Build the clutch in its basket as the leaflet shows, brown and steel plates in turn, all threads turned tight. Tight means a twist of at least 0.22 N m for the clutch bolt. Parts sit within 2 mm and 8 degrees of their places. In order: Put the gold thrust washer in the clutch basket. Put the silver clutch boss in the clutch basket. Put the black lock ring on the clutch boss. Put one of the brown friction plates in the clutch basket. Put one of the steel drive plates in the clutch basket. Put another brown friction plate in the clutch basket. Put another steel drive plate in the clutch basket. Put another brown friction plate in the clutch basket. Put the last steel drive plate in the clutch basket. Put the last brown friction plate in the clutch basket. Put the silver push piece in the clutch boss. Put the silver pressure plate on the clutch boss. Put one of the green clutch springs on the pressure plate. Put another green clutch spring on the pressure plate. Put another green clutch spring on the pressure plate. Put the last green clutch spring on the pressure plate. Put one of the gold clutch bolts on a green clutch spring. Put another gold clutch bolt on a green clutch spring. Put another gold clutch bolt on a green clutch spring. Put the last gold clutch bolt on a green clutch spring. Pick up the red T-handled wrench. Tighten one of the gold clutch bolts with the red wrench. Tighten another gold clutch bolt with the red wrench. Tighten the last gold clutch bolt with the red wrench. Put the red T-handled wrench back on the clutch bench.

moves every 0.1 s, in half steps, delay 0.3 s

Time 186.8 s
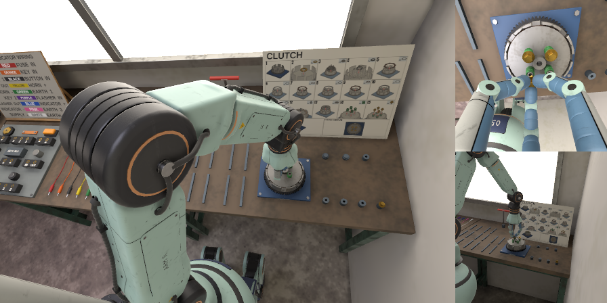C560 R510675329500600500572500431005t500490646i510505645m491505646e467550285

R500504500
R500508500
R500512500
R499514498
R497514499
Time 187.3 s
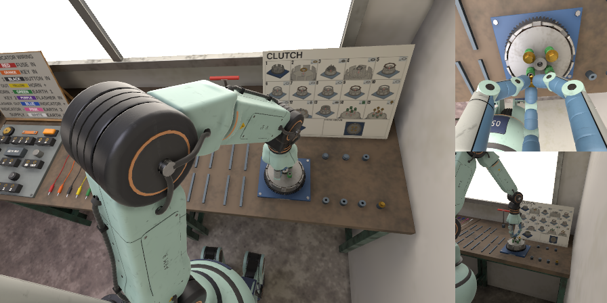C560 R510675329500600500572500431005t500490646i510505645m491505646e468550285

R498518501
R500518500
hold
hold
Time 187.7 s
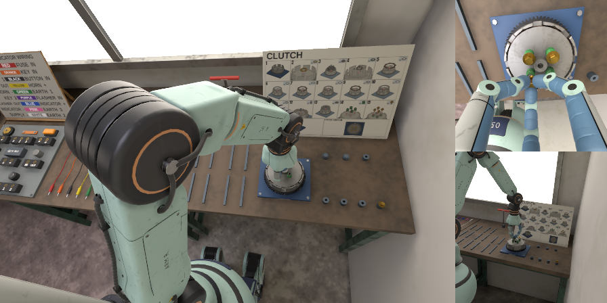C560 R509676329500600500573500431005t500490645i510505645m491505646e468550286

R500510500
R501502502
R500496500
R500492500
R500492500
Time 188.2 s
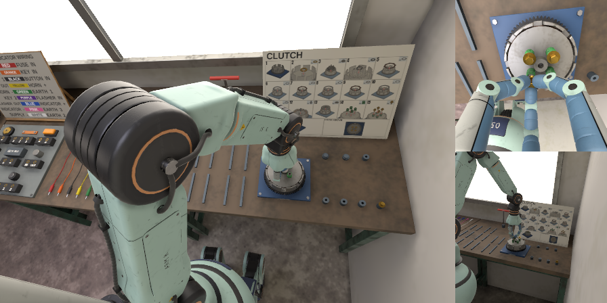C560 R509676329500600500573500431005t500490645i510505644m491505646e468550286

hold
hold
hold
R502502499
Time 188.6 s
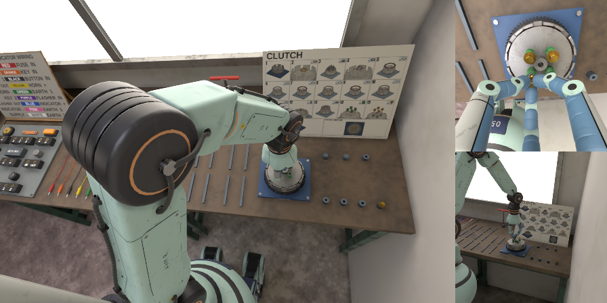C560 R509675329500600500573500431005t500490645i510505645m491506646e468550285

hold
R500508500i492496496
R500514500
R500516500
R500518500
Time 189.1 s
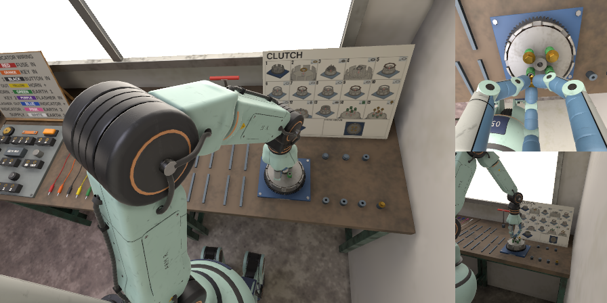C560 R510675329499600500573500431005t500490645i510505645m491506646e468550285

hold
R500518500498500501500
hold
hold
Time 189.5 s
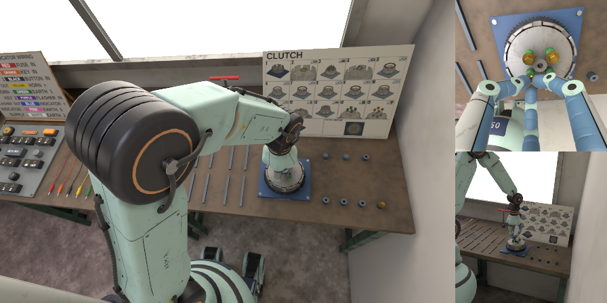C560 R509676329500600500573500431005t500490645i510505645m491505645e468550286

R500510500
R500502500
R500496500
R500492500
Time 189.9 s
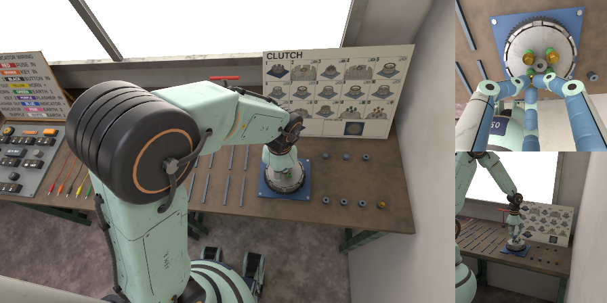C560 R509676329500600500573500431005t500490645i510505645m491505645e468550286

hold
hold
hold
hold
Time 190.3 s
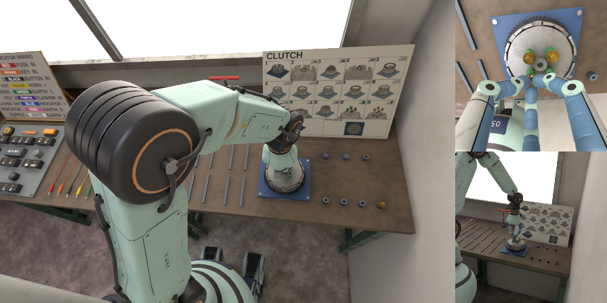C560 R509676329499600500573500431005t500490645i510505645m491506646e468550285

R500502500
R500508500
R500514500
R500516500
R500518500
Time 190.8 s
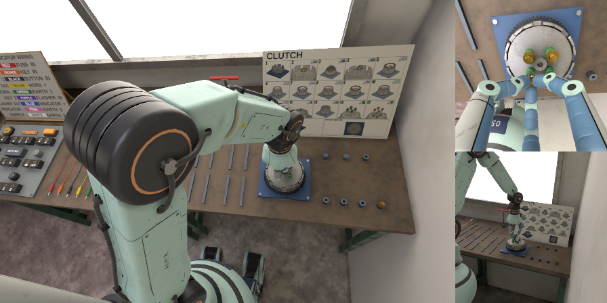C560 R510675329499600500573500431005t500490645i510505645m491506646e468550285

R500518500
hold
hold
R500510500
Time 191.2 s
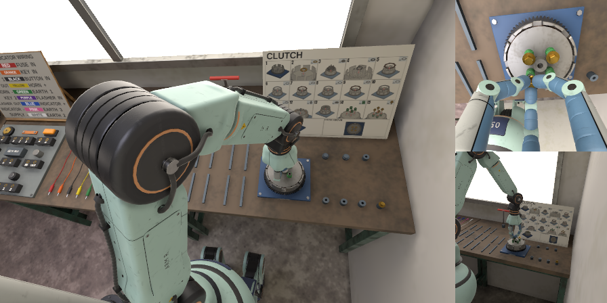C560 R509676329500600500573500431005t500490645i509505645m491505645e469550286

R500502500
R500496500
R500492500
hold
hold
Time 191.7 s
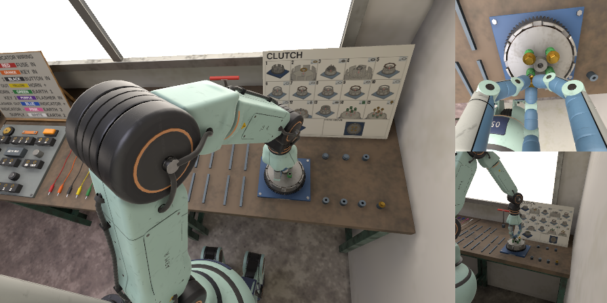C560 R509676329500600500573500431005t500490645i510505645m491505646e468550286

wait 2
R500502500
R500508500
R500514500
R500516500
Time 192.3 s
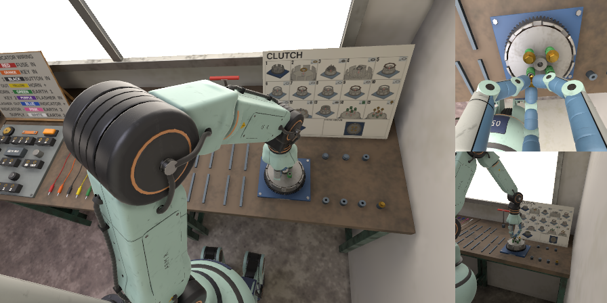C560 R509675329499600500573500431005t500490645i510505645m491505646e468550285

R500518500
hold
hold
R501510502
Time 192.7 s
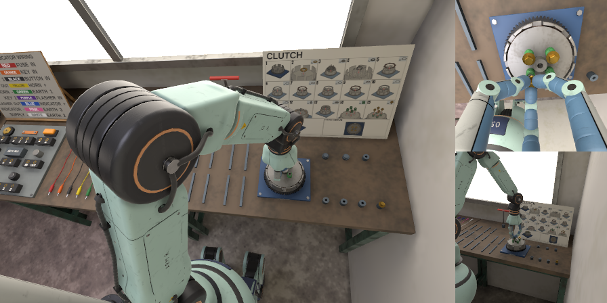C560 R510676329500600500573500431005t500490645i509505645m491505646e468550286

R501502502
R500496500
R500492500
R500492500
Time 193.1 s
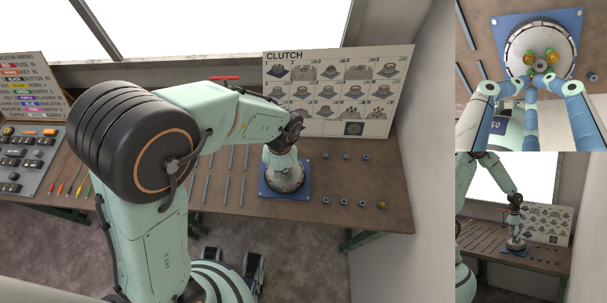C560 R510676329500600500573500431005t500490645i509505645m491505645e468550286

hold
hold
R500500500
hold
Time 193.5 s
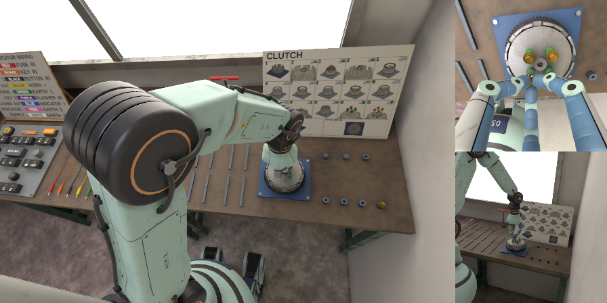C560 R510675329499600500573500431005t500490645i510505645m491505646e468550285

hold
R497504499
R497510499
R500514500
R500514500
R500514500
hold
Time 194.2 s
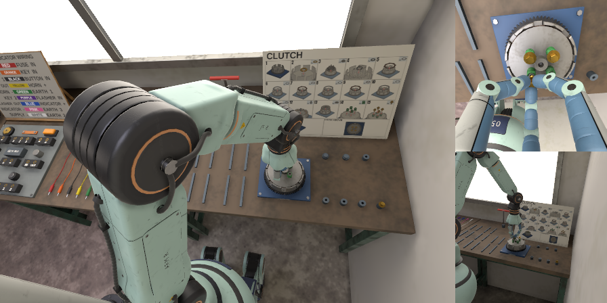C560 R509676329499600500573500431005t500490645i510505645m491505646e468550286

hold
hold
Rt500503499i496498498m504497498
Rt500501500i501500500m501500500
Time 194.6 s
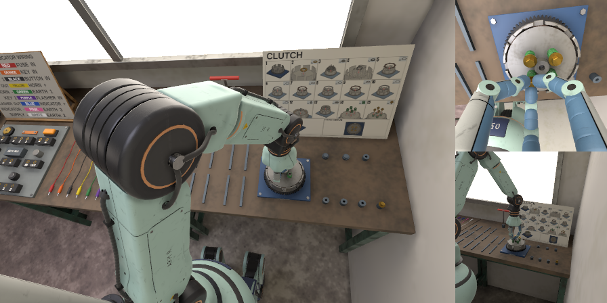C560 R509679329499600499573500431005t500490646i510505645m491505646e469551287

Rt500498500i502501500m498501500
Rt500497500i503502500m497502500
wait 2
Rt500498500m499501500
Rt500498500m498501500
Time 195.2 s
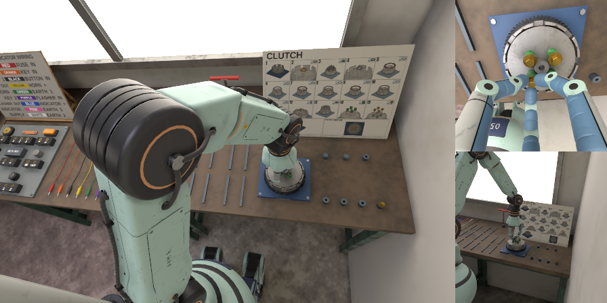C560 R509678329499600500573500431010t500488646i512507646m489507646e469551287

Rt500497501i501501501m498501501
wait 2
R500484500t500499500i501501500m499501500
R504466500t500499500i501501500
R526462490500502500500m499500500
R551470481500504500500
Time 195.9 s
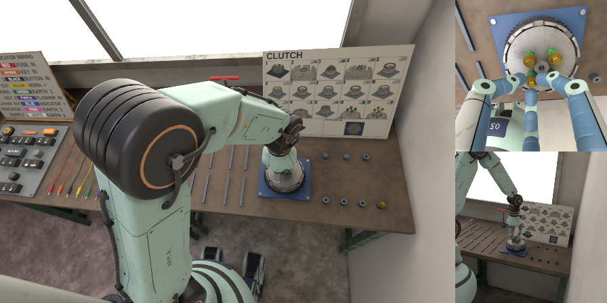C560 R509678329499600500573500431016t500484647i514508647m486508647e469551287

R578488476500508500500
R593504470500514500500
R598514467499518498500
R600518466499520498500
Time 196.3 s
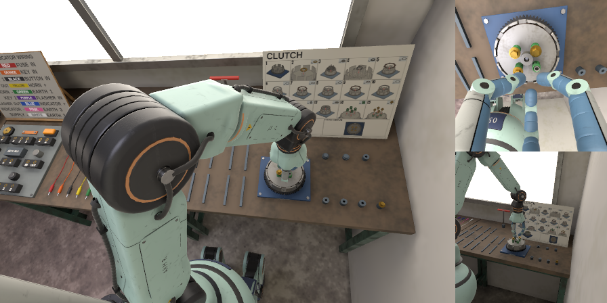C560 R515671327499600500572500430018t500483647i515509647m485509647e469549284

R600520466499520498500
R598522467499520498500
R596522468499520498500
R595524466499522498500
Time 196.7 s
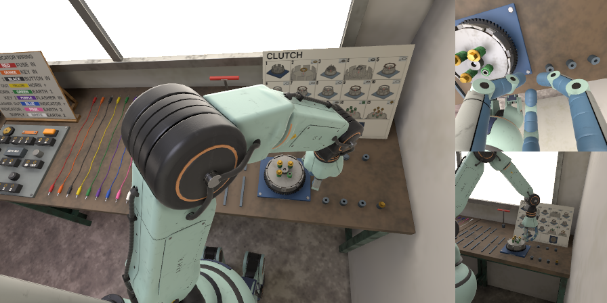C560 R538674319499600500561501421018t500483647i515509647m485508647e480554285

R598526467499522498500
R595528469499520498500
R593532470499516498500
R587534471501512497500
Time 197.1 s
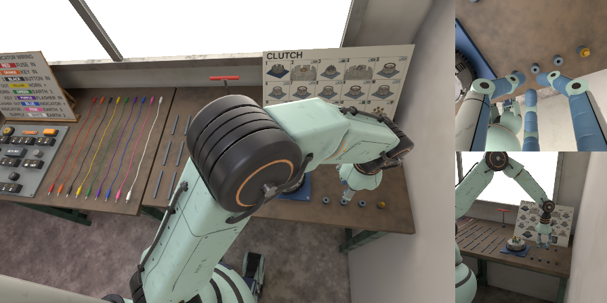C560 R559679312499600500548500412018t500483647i515509647m485508647e494562286

R567532477501508497500
R542528486
R519516494
hold
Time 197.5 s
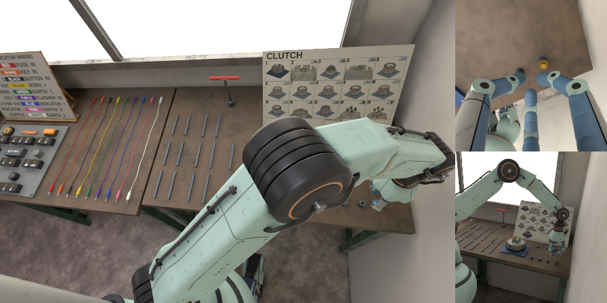C560 R578686305499600500537500407018t500483647i515509647m485508647e509573284

hold
hold
R496516502500502500500
R497532504
